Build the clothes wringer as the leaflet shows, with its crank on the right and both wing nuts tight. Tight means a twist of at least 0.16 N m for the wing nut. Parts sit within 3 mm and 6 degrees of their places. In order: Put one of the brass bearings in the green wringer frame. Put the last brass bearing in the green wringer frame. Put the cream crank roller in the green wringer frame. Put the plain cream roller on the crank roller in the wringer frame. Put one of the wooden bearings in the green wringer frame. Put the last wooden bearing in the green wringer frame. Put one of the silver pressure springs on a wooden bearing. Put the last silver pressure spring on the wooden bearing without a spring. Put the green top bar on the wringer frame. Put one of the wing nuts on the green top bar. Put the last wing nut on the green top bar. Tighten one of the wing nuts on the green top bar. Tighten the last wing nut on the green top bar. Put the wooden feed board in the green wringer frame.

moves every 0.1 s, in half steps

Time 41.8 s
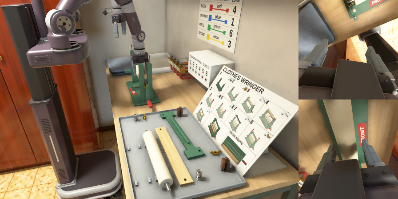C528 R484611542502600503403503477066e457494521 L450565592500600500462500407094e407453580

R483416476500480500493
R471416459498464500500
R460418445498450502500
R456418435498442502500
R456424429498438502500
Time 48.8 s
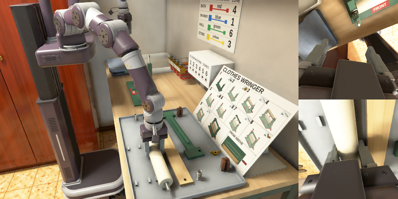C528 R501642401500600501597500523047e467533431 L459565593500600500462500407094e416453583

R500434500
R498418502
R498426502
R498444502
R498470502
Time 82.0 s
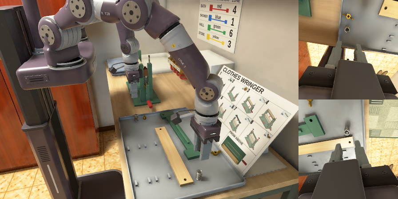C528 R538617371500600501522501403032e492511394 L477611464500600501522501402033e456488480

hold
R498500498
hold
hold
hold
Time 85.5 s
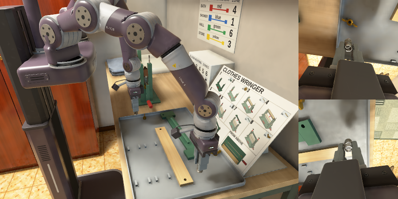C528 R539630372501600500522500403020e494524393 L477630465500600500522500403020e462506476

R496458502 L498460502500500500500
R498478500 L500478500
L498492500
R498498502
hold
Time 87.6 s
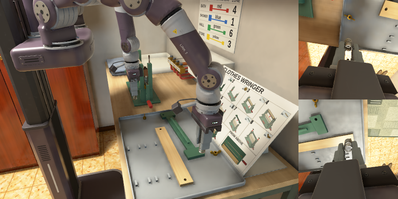C528 R539610373500600500522500403020e493503393 L477609466500600500522500403020e461485477

B503506498
hold
hold
hold
R494498500 L496494500
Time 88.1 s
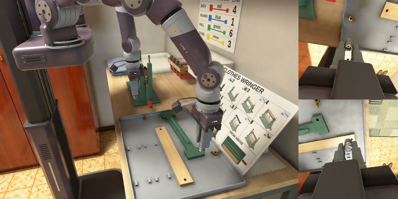C528 R539610374500600500522500402020e494503395 L478609467500600500522500402020e461485479

R489490524 L497478520
R483482552 L497458542
R476472577 L496438564
R469468593 L494424578
R465466599 L492416580
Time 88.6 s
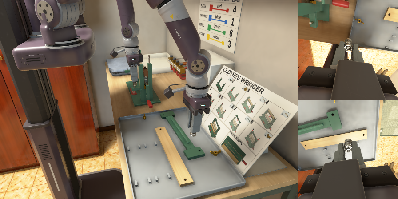C528 R533604391501600499522499402020e493493403 L477595481500600499522499402020e460472489

R463468601 L494414580
R463468599 L494416580
R465468599 L494416580
R467468601 L494420582
R465468601 L494426588
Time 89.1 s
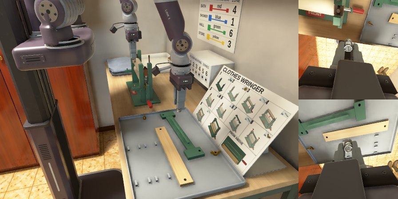C528 R524596418500600499522499402020e490479419 L476573502500600499522499402020e450453508

R465466601 L495448598
R465466601 L493470606
R465468601 L493488614
R465470601 L493496616504500500500
R467468601 L495498618
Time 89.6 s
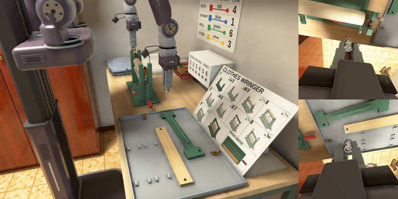C528 R515588445500600499522499402020e483470437 L476567531500600499522499402020e444447525

R467468601 L493498618
R465468599 L493498618
R465468599 L493498618
R467468599 L493498616
R467468601 L493498616
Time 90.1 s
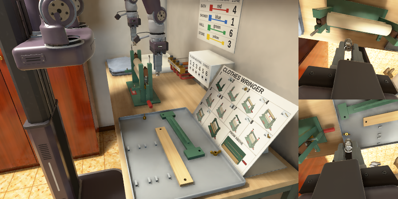C528 R507581469500600499522499402020e474464452 L475567559500600499522499402020e443450542

R469468601 L493498616
R467468599 L493498614
R467468599 L495498594
R467468599 L496498570
R467468597 L497498538
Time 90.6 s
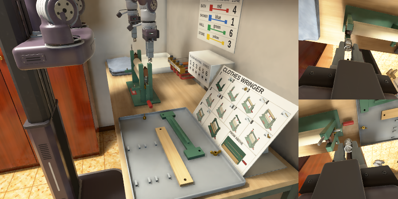C528 R497572499500600500522500402020e465462465 L474567587500600499522499402020e442455556

R469470593
R474474577
R480480559
R487488532
hold
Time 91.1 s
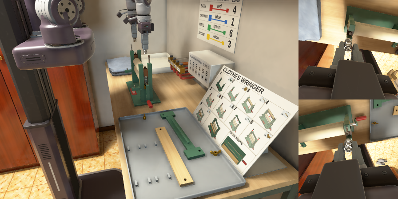C528 R492567514500600500522500402020e460463473 L474567588500600500522500402020e442455557

hold
hold
hold
hold
R498498496 L498496494
hold
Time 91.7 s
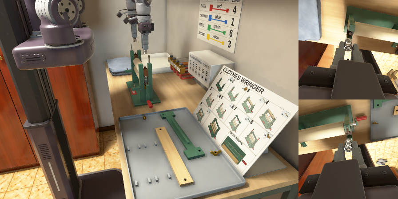C528 R492567515500600500522501402020e460463473 L474567587500600500522500402020e442455557

R498498494500500498500
hold
R498498498
R498500498 L498500498
R498518496 L498520494
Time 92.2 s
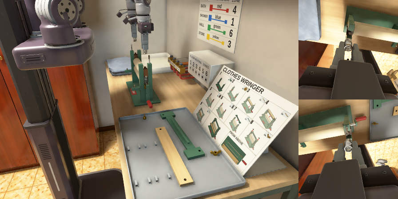C528 R492567514500600500522500402020e460463473 L474567587500600500522500402020e442455557

R496540496 L498542490
R496552496500500500500 L500552490
R496552496500502500500 L498552490
R494534496 L498532492
R496510496500500500500 L498508494502498500500
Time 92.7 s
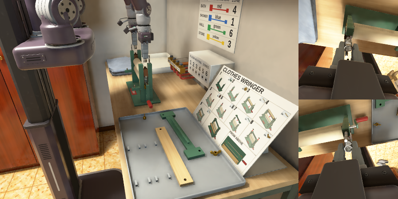C528 R491579514500600500521500402020e463470477 L474579586500600500522500402020e446462560

hold
L496496496500500500500
L498498498
hold
hold
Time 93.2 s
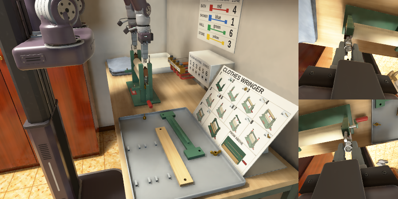C528 R491579514500600499521500402020e463470477 L473579585500600500523500403020e446462560

hold
R496500498 L498500496
R496502498 L500506496
R498506498 L500514498
R498512498502498500500 L500522498
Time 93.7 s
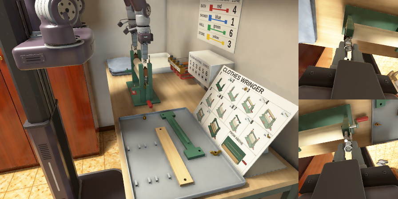C528 R491580514500600499521499402020e463471477 L474581585500600500522500403020e447464561

R498520498 L500526498
R498524498 L500526498
R498524496 L498522498
R498522496 L496518496
R498518496 L498508496
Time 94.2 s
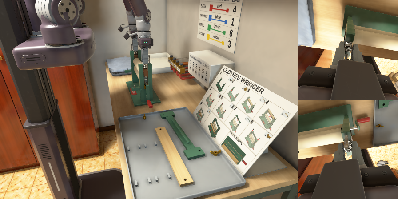C528 R491586514500600500522500403020e464475479 L474588585500600500522500403020e450468563

R498514498
R498506498
hold
hold
R498502498500500500518 L498500496500500500518
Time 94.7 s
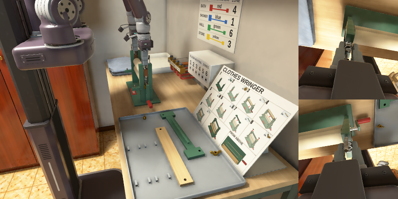C528 R491588514500600500522500403020e465476479 L474588585500600500522500403020e450469563

hold
hold
hold
R498486496 L498488498
R496468494 L498472498
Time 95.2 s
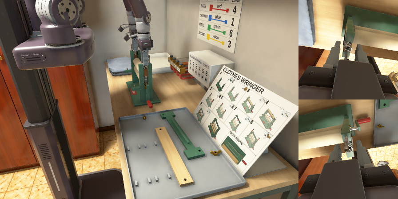C528 R491587514500600500522500403038e465476479 L474587585500600500522500403038e450468563

R490458482500492500500 L496452496500508500500
R475460461500480500500 L494432490500518500500
R464470437500468500500 L492420484500532500500
R460484415500456500500 L487418476500546502500
R477496401500448500510 L477432461500550502540
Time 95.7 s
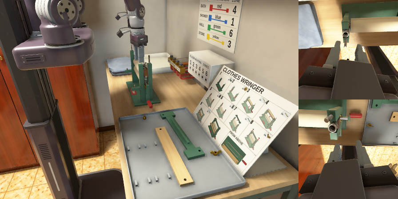C528 R484579499500600501548500412038e460464471 L472569582500600501495501400039e443456555

R509500396500446502500 L466454443500546500540
R535500397498448502500 L458476429498540500540
R549504397498448500500 L454490417498534502516
R555514402498446500500 L454498421500526502500
R560530412498446500500 L460500435500516500500
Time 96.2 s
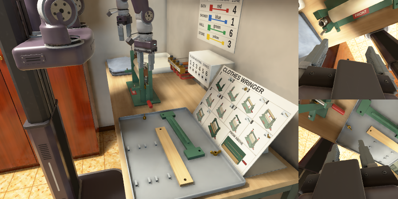C528 R495582473499600501584501446048e468462457 L461564563500600501464501407094e434446543

R564546422500448498500 L473498457498510500500
R568556428500448498500
R572560432498446498500 L496500496
R572562432498446498500
R572562432500448498500
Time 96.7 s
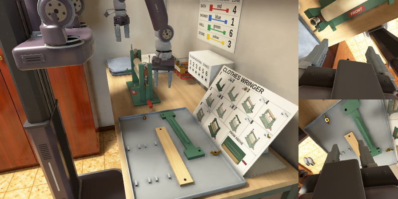C528 R514597455498600501600502492048e484476446 L459564560500600500462500408094e432445541

R570560430500448498500
R562554436500452496500
R551546449500460496500
R535530467498474496500
R516512484
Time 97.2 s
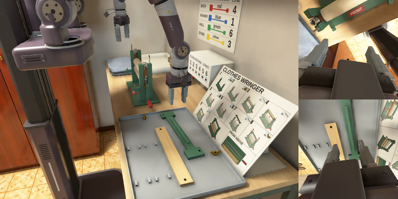C528 R528609442499600500596501527048e494490437 L458564559500600500462500408094e432445541

R502500496500498498500
hold
hold
hold
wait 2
R500500500
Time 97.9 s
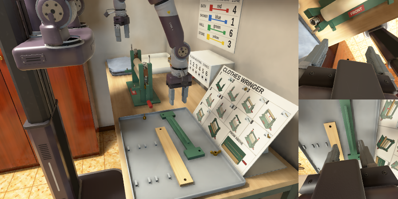C528 R528609442500600500596500527048e494491437 L458564559500600500462500408094e432445541

L498500500
hold
L498498500
R498498500
R498502500
R500518502
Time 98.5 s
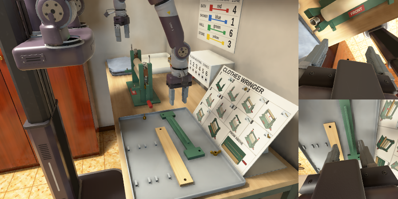C528 R528609442500600500596500527048e495491437 L458564560500600500462500408094e432445541

R500538502
R500562502
R502578504
R502584504
R500582502498500498500
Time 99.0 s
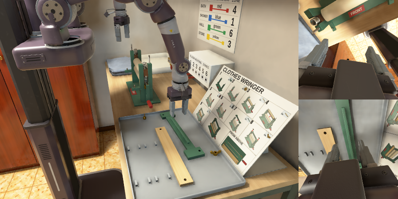C528 R529627443499600500596501527048e498508438 L459564560500600500462500408094e432445541

R500574502
R500564502
R498554500
R498544500
R498530500
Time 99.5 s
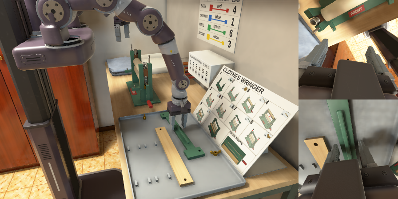C528 R529643443499600499596501527048e498525438 L458564560500600500462500408094e432445541

R498518500
hold
hold
hold
R498500498500500500460
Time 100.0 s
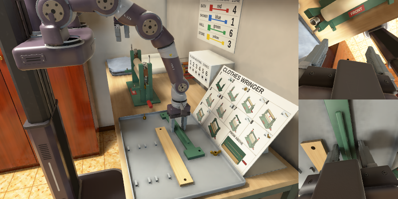C528 R529647443500600499596500527048e497527438 L458564560500600500462500408094e432445541

R498500498500500500460
R500498500500500500460
R500498500500500500490
R500494500500500500490
R498480500500500500490
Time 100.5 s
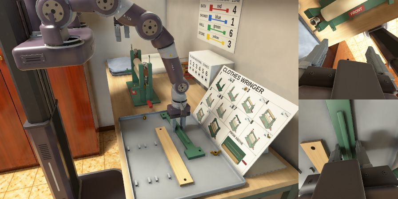C528 R529647443500600499596500527036e497527438 L459564560500600500462500408094e432445541

R498460500
R500438498
R498422498
R498428500
R498446500
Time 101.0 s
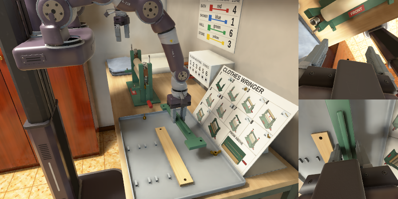C528 R529634443500600500596500527036e498512438 L459564560500600500462500408094e432445541

R500470500
hold
hold
hold
R494472508
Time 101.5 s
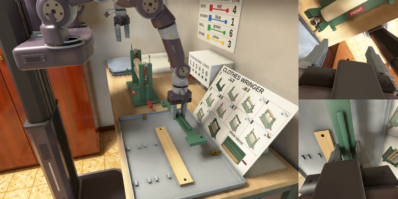C528 R529629443499600500596501527036e498510438 L459564560500600500462500408094e432445541

R489446518
R485422526
R481406533
R481398537500502500500
R479398537
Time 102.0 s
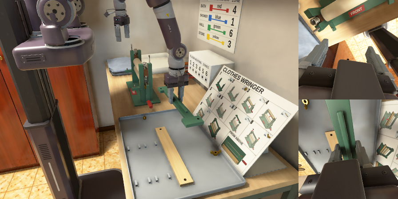C528 R526612450500600500597500526036e493491443 L459564560500600500462500408094e432445541

R479398537
R481396537
R481396537500500500500
R479398537
R479398539500502500500
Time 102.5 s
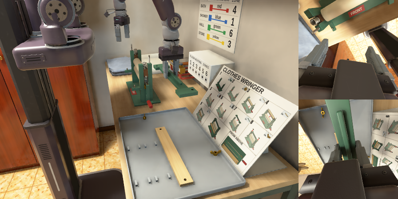C528 R520583461501600500597499525036e481469447 L459564560500600500462500408094e432445541

R479398539
R475414547
R472434559
R464460575500500500500
R456480587500502500500
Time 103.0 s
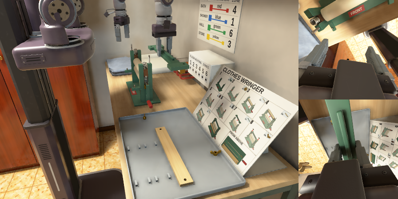C528 R513564476501600500597499524036e470458452 L458564560500600500462500408094e432445541

R453490593
R451494595
R451494595 L498498498
R451494593500500500500
R451494593
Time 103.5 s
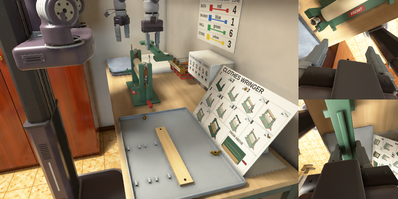C528 R501564501501600499597500522036e464460466 L459564560500600500462500408094e432445541

R452496589502500500500
R460496575
R472494557
R483494528
hold
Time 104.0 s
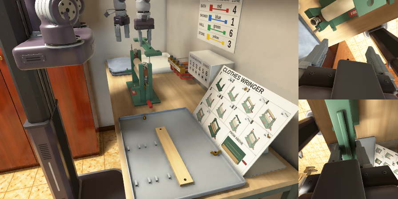C528 R492564519500600500597500522036e459464475 L459565560500600500462500408094e433445541

R498494498
hold
B500501500
B500508500
B500521500
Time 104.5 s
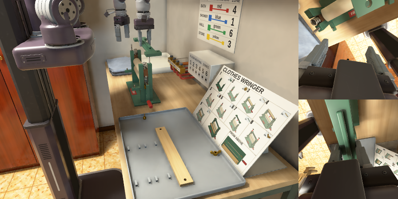C528 R492564519500600500597500522036e459464476 L459564560500600500462500408094e432445542

R496494504498502498500 B500534500
B500544501
R494496512 B500551501
B500553500
B500549500
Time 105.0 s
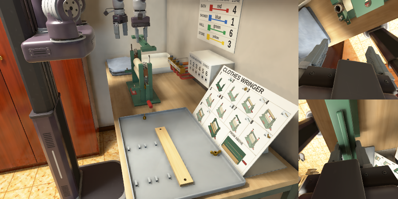C528 R486564544501600499598499522036e454464499 L453565585500600500462500408094e427445565

B500541501
B500529501
B500515500
hold
hold
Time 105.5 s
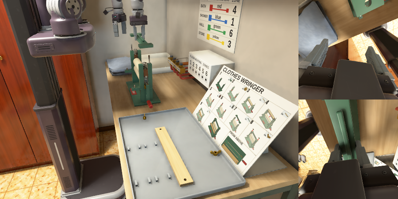C528 R483564557501600499598499522036e451463512 L450565598500600499462500408094e424445577

hold
hold
hold
hold
hold
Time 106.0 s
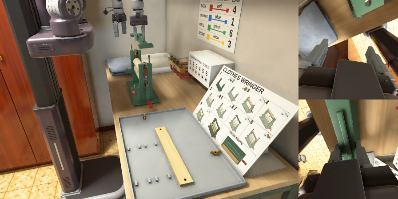C528 R484564557501600500598499522036e451464512 L450565597500600500462500408094e424445578

hold
R496512490
R490530490
R488538492500502500500
R490534494
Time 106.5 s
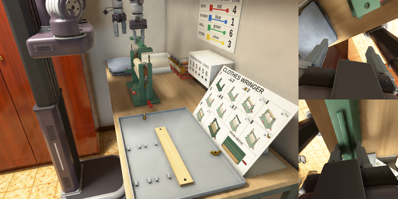C528 R482570555501600500598499521036e452466513 L450564597500600500462500408094e424445578

R494518494
hold
hold
hold
hold
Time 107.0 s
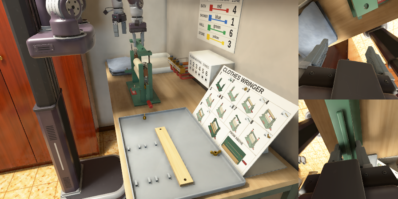C528 R482573555501600500598499521036e452468514 L450564597500600500462500408094e424445578

hold
R496494496
L498498498
hold
hold
hold
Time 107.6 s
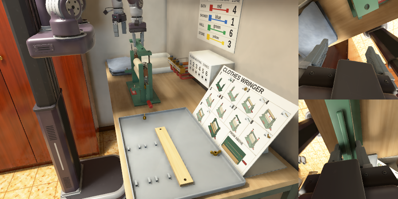C528 R482573555501600500598499521036e452467514 L450564597500600500462500408094e424445578

R498496498498500500500
R498498500
R498498500498498500500
R498500498
R498504498
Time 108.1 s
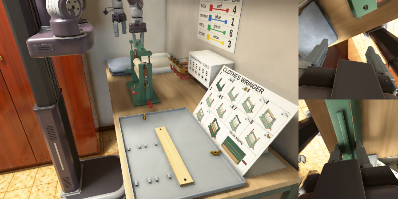C528 R482574555500600499598500522036e452468515 L450564597500600500462500408094e424445578

R498508496
R498508496
R498508496
R498504498
hold
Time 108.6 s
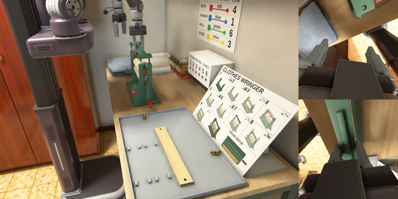C528 R482577556500600499598500522036e453471516 L450564597500600500462500408094e424445578

hold
hold
R498502496
R498508496498500500500
R498514496
R498518498
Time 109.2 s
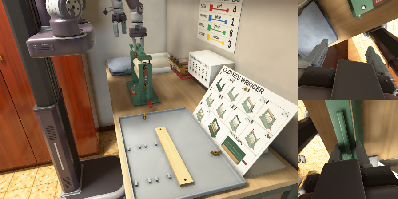C528 R481581555500600498598500522036e454472517 L450564597500600500462500408094e424445578

R498520498
R498516496
R498508496
R498504496
hold
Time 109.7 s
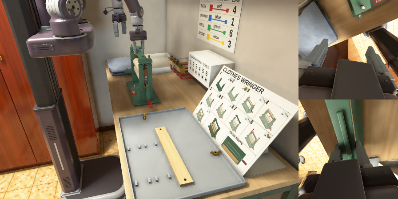C528 R482585555501600498598500522036e454476518 L450564597500600500462500408094e424445578

R498500496
hold
hold
R498504496502500500515
R498504496502500500514
hold
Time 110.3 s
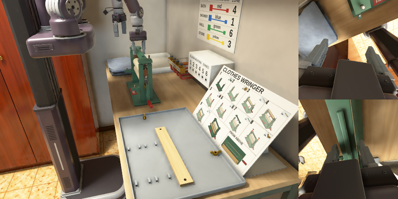C528 R482585555501600499598500522050e455476518 L450564597500600500462500408094e424445578

hold
R498488498 L498498498500500500494
R498468498
R502452488500504500479
R511444470500512500500 L498498496500500500494
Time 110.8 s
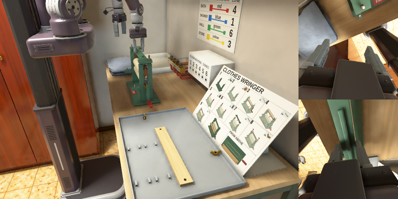C528 R482580555500600499598500521029e454472516 L450565597500600500462500408088e424445578

R524446445500524500500
R536454421500534502500 L500496496500500500494
R543464405500542502500
R547474399498544500500 L498498498502500500494
R547482397498544500500
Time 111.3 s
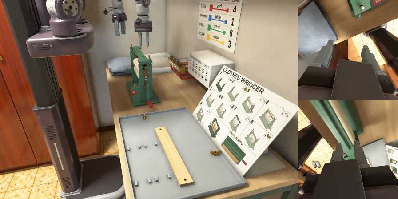C528 R491570537499600500600501493029e457461502 L450564597500600499462499408070e424445578

R547490397498544500500 L498498498500500500494
R547496395498546500500
R547498395498546498500 L498498498500500500494
R549500397498544498500
R547504397498544500500 L498498498500500500494
